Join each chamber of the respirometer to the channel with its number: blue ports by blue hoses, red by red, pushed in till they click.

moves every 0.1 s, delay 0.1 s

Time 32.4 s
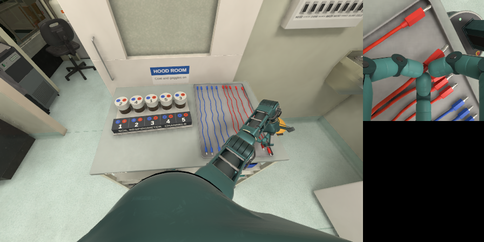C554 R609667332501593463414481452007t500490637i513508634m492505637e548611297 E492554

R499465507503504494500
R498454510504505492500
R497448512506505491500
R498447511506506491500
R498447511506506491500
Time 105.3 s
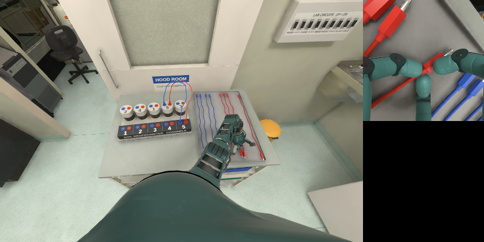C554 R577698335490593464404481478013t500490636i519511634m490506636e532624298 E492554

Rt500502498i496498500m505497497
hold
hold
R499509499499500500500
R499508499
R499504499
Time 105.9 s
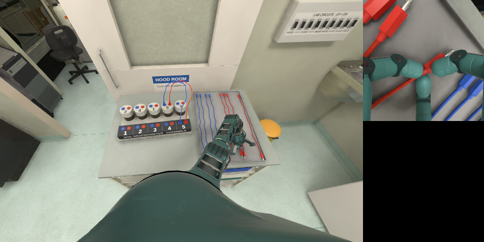C554 R577698335491593464404482478010t500490636i517510632m490506635e532624298 E492554

R499500499
R499494499
R499489499
R499484499t500503498
R500481499
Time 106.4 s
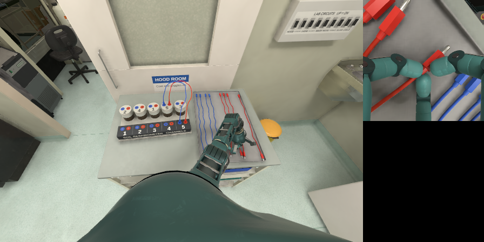C554 R576695334490593464404481478009t500490636i515509634m491505636e530626296 E492554

R500481500
R500482500
R500489500i499500500
hold
hold
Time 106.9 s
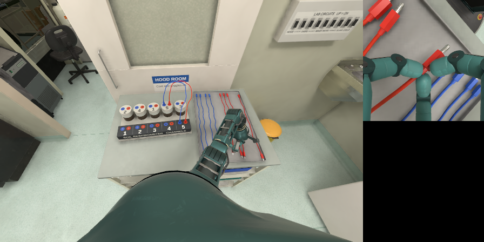C554 R576687334490593464404481478009t500490636i515509634m491505636e530627295 E492554

hold
R500486503501501498500
R499472506503502495500
R498459509505502492500
R498450510506503490500
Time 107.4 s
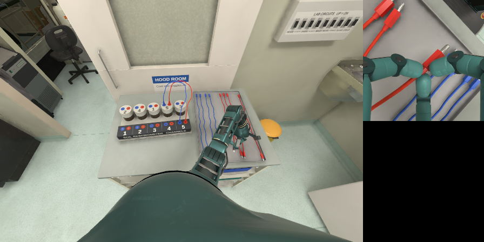C554 R576676336496595468403489479009t500490636i515508634m491505636e528628294 E492554

R498445511506504489500
R497445512507504489500
R497445512507503489500m505497497
R498445512508503489500
R497446512508503489500
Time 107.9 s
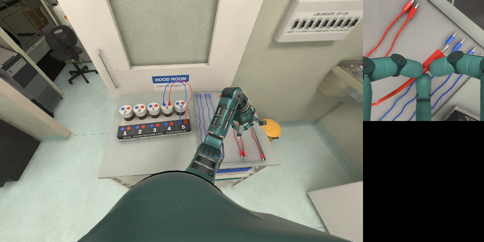C554 R575649342513597480402510485009t500490636i515508634m491505636e525627298 E492554

R495446512508503489500
R492446512508503489500
R490446512509503489500
R489447513509503489500
R488448513509502489500
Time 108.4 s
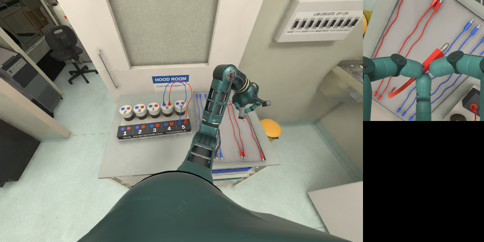C554 R572617350534594496406534495009t500490636i515508634m491505636e521617309 E492554

R485448511510502489500
R482449507510503488500
R475453499511503488500
R467459490511503488500
R461470479510504489500
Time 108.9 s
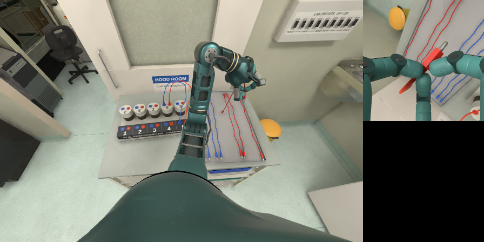C554 R562593352552585511415552507008t500490636i515508634m491505636e513611316 E492554

R457481470509504490500
R456490465508504491500
R457494464508504491500
R457497464508503492500
R456498464507503493500
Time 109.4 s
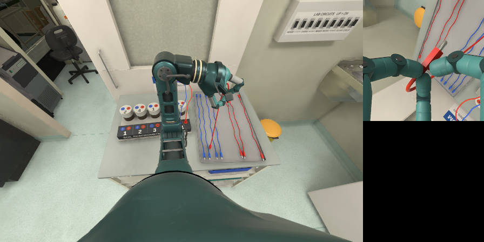C554 R540584336568571521426564522008t500490636i515508634m491505636e492617313 E492554

R456500464507503493500
R456502464507502493500
R456503464507501493500
R455504465507501493500
R455508466507501494500
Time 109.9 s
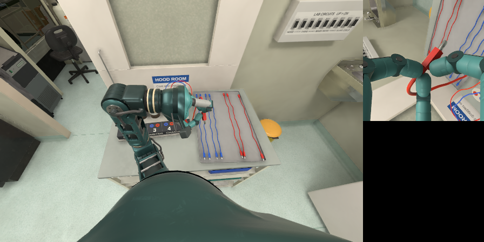C554 R516584317577558528436569534008t500490636i515508634m491505636e470626297 E492554

R455513468507500493500
R456520472507499493500
R458527476507498493500
R462535483507497494500
R468541492506494495500
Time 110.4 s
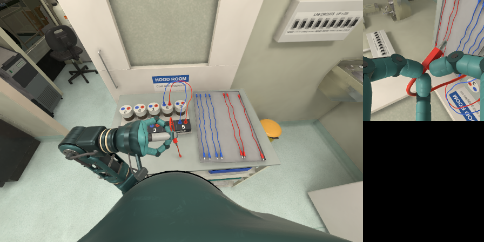C554 R491595301582541539444571543008t500490636i515508634m491505636e464640268 E492554

R483544510502489496500
R497544527499484497500
R505544535498483499500
R506544537498484501500
R504543537500488503500
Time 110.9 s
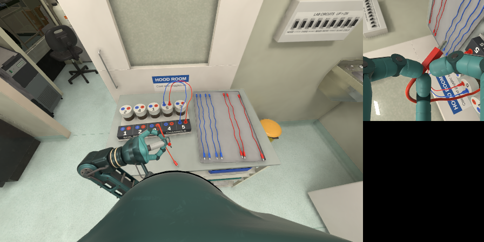C554 R487616312573536557439573531008t500490636i515508634m491505636e478647258 E492554

R502541537501491505500
R501540540502494507500
R500537543504496509500
R498534546504497509500
R496530548504497509500
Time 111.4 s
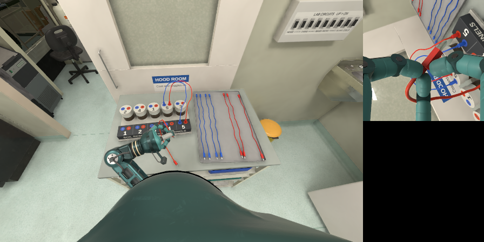C554 R488639337561541568427564526008t500490636i515508634m491505636e485648259 E492554

R494527549505497510500
R493526550505497510500
R494527550504496510500
R496530548504496510500
R498534545504497510500
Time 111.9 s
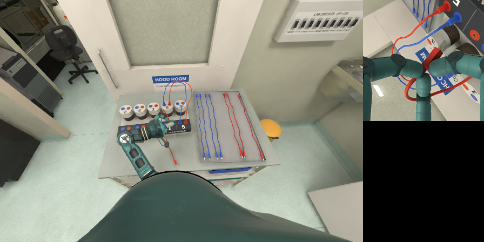C554 R485653360551544574418550527008t500490636i515508634m491505636e481645269 E492554

R501536541504497510500
R502531533503497509500
R502524523502497507500t500504498i499499500
R501513512501498504500i498499499m506497496
R501505504m507496496
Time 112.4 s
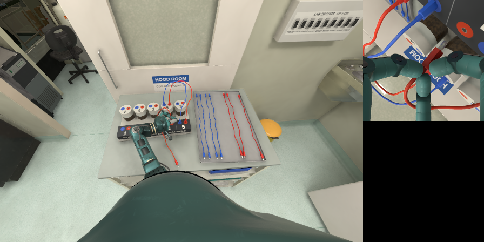C554 R485669377541546579410536526008t500490636i514508634m491505636e478640280 E492554

R500500501500500501500t500505497i497498499m508496495
Ri499499500m507496496
Rt500504498i500500501m506497497
R500500500t500505497m506496495
Rm506497496
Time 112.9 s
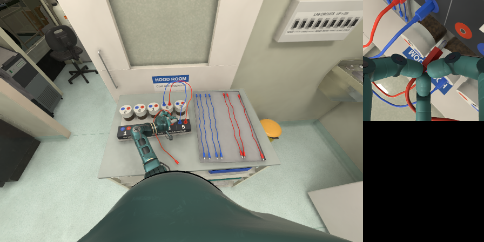C554 R485669378541547579410534526006t500490637i512507634m491505637e478640280 E492554

R500502500501501501500t500505497
R500504500503502503500t500506497i499499500m507496495
R499507500505503504500t500507496i498499499m508495494
R499509500506504505500t500506496i499499499
R499509500505504506500t500507496i498499499m509495494
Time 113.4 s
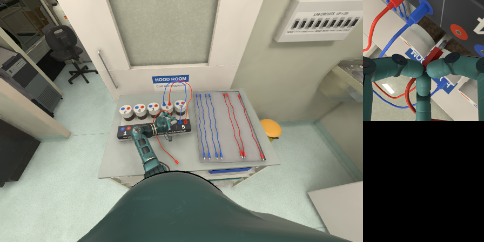C554 R485671378541544580409529531005t500490637i511507633m491505637e478640281 E492554

R500507499503503505500t500505497i501500501m507496496
R500505500m507496495
R500505500501501501500t500506497
R500505500
R500505500500500500500
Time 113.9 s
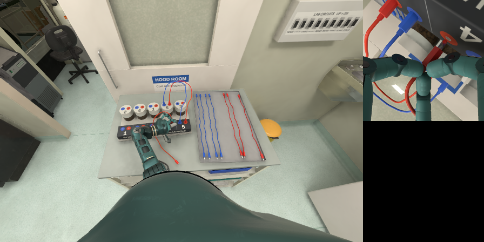C554 R485675378542542580409522536005t500490638i512507634m492505638e477639283 E492554

R499505500
R500505500
R500507500498500501500t500507495i499499499m509495493
R501509500496500501500t500508495i498499499m510494493
R501511500492500503500t500509494i498499498m511494492
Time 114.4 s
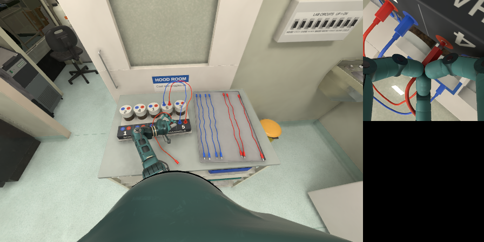C554 R485676379541544580409521536004t500491638i510506633m491505638e476638284 E492554

R501512499488500506500i498499498m512493491
R501512499485500507500t500511493i498499498m513492490
R501514498484499507500m514492489
R501516498485499507500
R500519498485500506500
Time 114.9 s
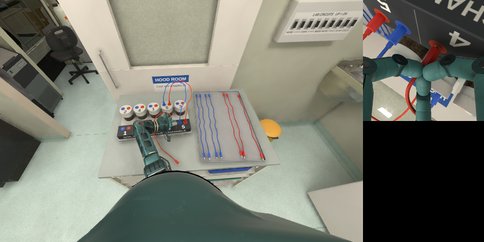C554 R484679379534565567406517531002t500491638i507504631m491505638e477637288 E492554

R500517499488500505500
R500520497491499504500
R500522497493499502500
R500523497
hold
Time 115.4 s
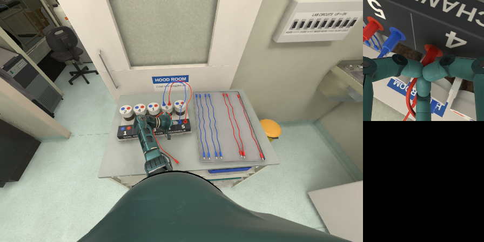C554 R484680380531573562406515529003t500491637i507504631m490506637e477635291 E492554

hold
R499519496
R499515496
R499514496
hold
hold
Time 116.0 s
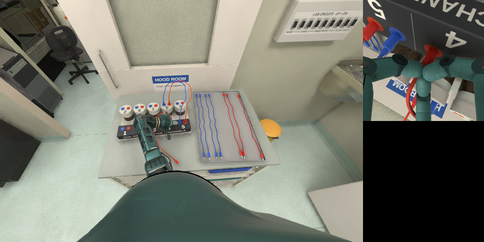C554 R484680378531573561406516529003t500491637i507504631m490506637e478636290 E492554

R500507498499500500500t500510494m514492491
R500501500500500500500t500503496i503501502m507496495
R499499500t500493498i508504504m497502498
R499497498t500489499i510506505m492505499
R497488492t500489500m490506499
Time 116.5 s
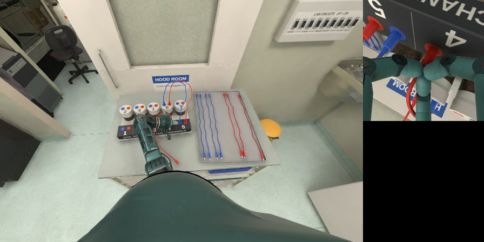C554 R484679377531573561406516529008t500488636i511507634m490506636e479636288 E492554

R494477486t500494501m491505501
R491467481t500498500m494504500
R489459477501499500500m498501500
R488456475501497499500m501499500
R490458476500495498500
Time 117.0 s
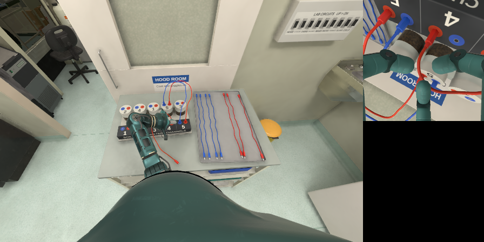C554 R481665370530573561405515528026t500479637i517510637m480512636e478639283 E492554

R495470476496491498500
R500485477491488497500
R504497479489487496500
R505503482488487497500
R506505483487487497500
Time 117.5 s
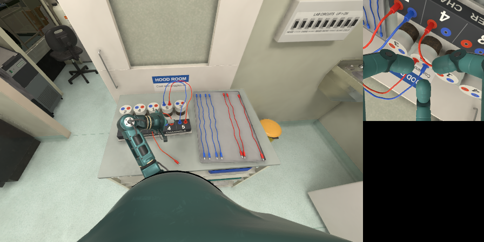C554 R478652357522578558403521509025t500479637i518510637m482510636e479642276 E492554

R505505483487487496500
R505506482488487496500
R505506483488487497500
R505506484487487497500
R504506484487487497500
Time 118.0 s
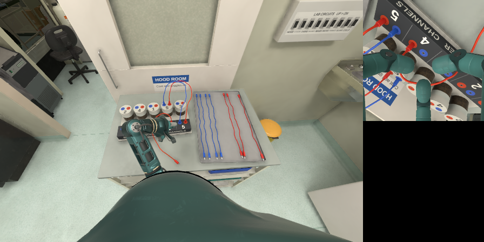C554 R481655347515589543405525480025t500479637i518510637m482510636e484645271 E492554

R504507485488487497500
R504508486488486496500
R504509486488486496500
R504510486488487497500
R503510488488487497500
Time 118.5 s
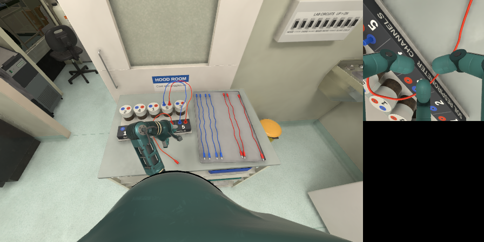C554 R483660338512596524416523451025t500479637i518510637m482510636e487646268 E492554

R503511489488486497500
R503513490488486497500
R503513490488486497500
R502514490488486497500
R502515491489487498500
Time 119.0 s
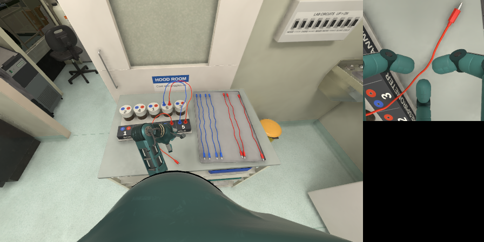C554 R485667331514599503435512425025t500479637i518510637m482510636e489647265 E492554

R502516492489487498500
R502516492488486497500
R501516493488486497500
R501517493489486498500
R501517493489486498500
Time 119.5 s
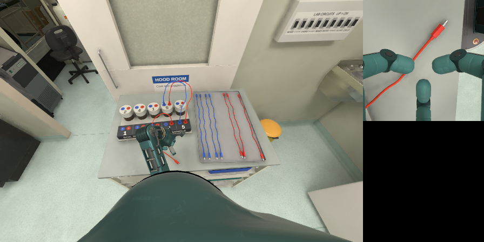C554 R486675326521597486457496410025t500479637i518510637m482510636e490648264 E492554

R501517494489486498500
R501514495491489498500
R501510496493492499500
R500505498
hold
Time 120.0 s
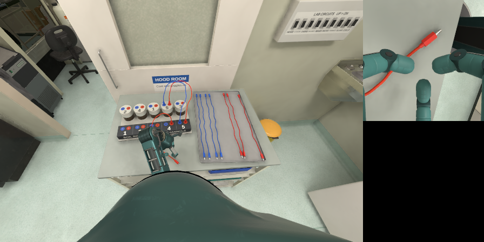C554 R486682323527593475475482405025t500479637i518510637m482510636e491648264 E492554

R500500500
R500500500500500500500
R501502500
R505511497500499500500
R509521494500498500500
R511528492500498500500
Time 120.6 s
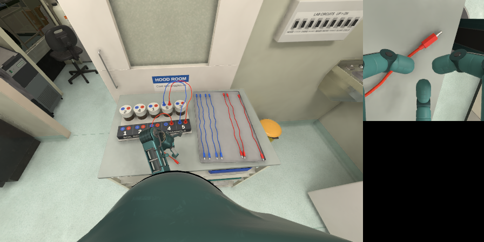C554 R488686322528593475477481405025t500479637i518510637m482510636e493649260 E492554

R510529493
R506525496500499500500
R502519499
R500511500
hold
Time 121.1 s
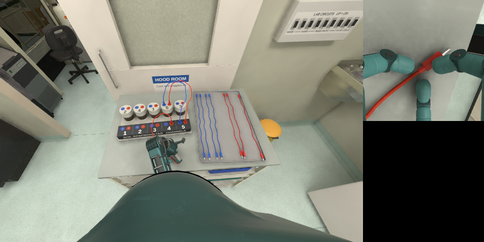C554 R491698320528593475479481404025t500479637i518510637m482510636e494649256 E492554

hold
hold
R500504499t500501500i499500501m501499500
R500505499t500505500i496498501m504498500
R500507499
R500508499500500500500m504498501
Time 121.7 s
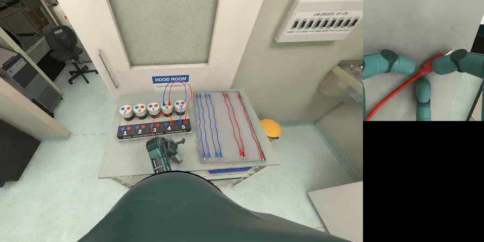C554 R491699320528593476479481404023t500481636i518510635m483510636e494650256 E492554

R500509500t500503501m504498501
R500509500t500503501
Rt500503501i502501503m503498501
R500509499t500504501m499501501
Rt500504501i503502504
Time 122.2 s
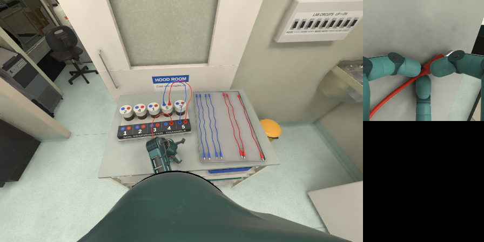C554 R491699321529593477479482404012t500488636i515509633m489506636e494650257 E492554

Rt500504501i503502504
Rt500500499i500500503m502499500
Rt500501498i498499501m504497498
hold
R501507498
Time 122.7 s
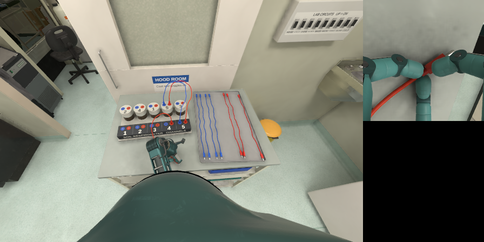C554 R491699321528593477479482404010t500491635i517510632m490506635e494650257 E492554

R501503498i498499502
R501499498
R501493498
R501488499
R500484500t500503499i498499500m504498498
R500482500i499499500
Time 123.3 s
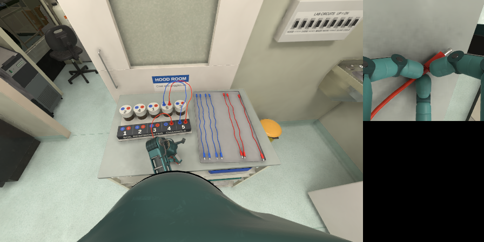C554 R491697320528593476479481404009t500490635i515509634m490506635e495650256 E492554

R500481500
R500482500m505497497
R500488501t500503498i499499500
hold
hold
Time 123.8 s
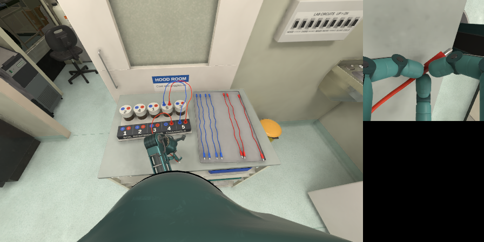C554 R491688320528593476479482404008t500491636i514508634m490506636e494649257 E492554

hold
R494489501503501501500
R487477502507502503500
R480466503510503504500t500504498m506497497
R476458503512503505500t500505497i498499499m507496496
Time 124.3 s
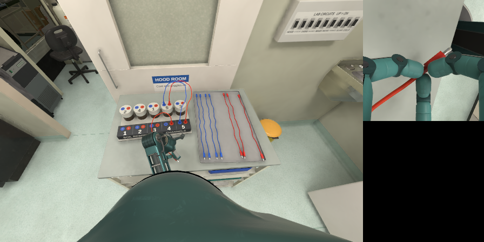C554 R488683321526595480478486403007t500491636i513507634m490506636e493649258 E492554

R474454504514504506500t500506497i497498499m508496495
R474453505514504506500t500507496i496498498m509495494
R474454505514504507500t500508495i496498498m510494493
R474454505514504507500t500509494i496497497m511493491
R474455505514503507500m512493491
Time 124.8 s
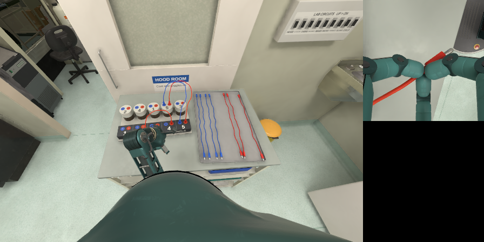C554 R475659324515599504472508404004t500491637i509505632m491505637e487648263 E492554

R474455506514503508500
R473456508514504508500i498499499
R472458513514504508500
R471463520513504508500t500508494i499499500m510494492
R471469528513505508500t500506496i502501502m507496495
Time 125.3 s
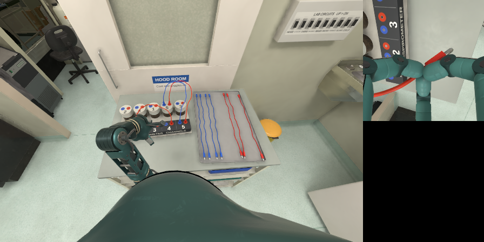C554 R458632330501594533461530413002t500491637i508504631m491505637e471640274 E492554

R471476535513505508500t500505497i503502502m506496496
R472481539512504508500t500506496i502501501m507496495
R473484541512504508500
R473487543512504507500t500507496i499499500m508495495
R475490545512504507500t500508495i498499499m509495493
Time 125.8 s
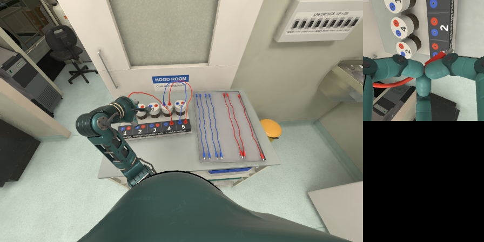C554 R444621348492585551450541424004t500491637i510506633m491505637e464635280 E492554

R477494547512504508500i497498498m510494492
R481500549512504508500t500509493i496498497m512493491
R486507550511504508500t500510493m513493490
R493514550511503508500i497498498
R497522549511503508500
